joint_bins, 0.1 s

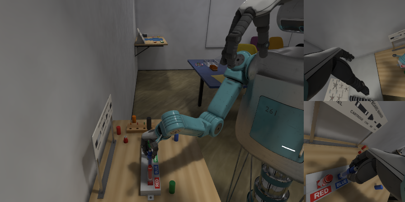R joints 35 -1 -9 90 -37 -115 73, 511 -288 922, 0 0 -100, 14 -99 0, 18, tips 15 28 124, 25 61 126, 6 61 125. L joints 123 7 -60 75 72 -115 61, 472 27 1383, 0 0 -100, -100 0 0, 96, tips 15 12 123, 21 -106 124, 4 -106 125. Torso joints 350. Base. Camera 834 252 1465, -48 -77 -43, -85 53 -1

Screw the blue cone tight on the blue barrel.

126 130 127 132 131 130 123 50 128 127 128 128 129 128 128 129 128 128 128 128 128 128 128 128 255 128 128 128 128 128 128 128 128 128 128 128 128 128
